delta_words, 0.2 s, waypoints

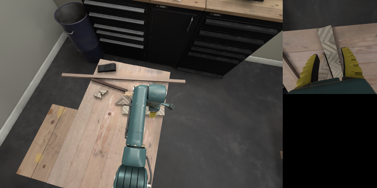R 62 661 167, 0 100 0, -5 0 -100, 66. Base. Camera 732, 0 93 36, 100 0 0

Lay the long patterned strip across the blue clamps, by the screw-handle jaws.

R down 30 close 1
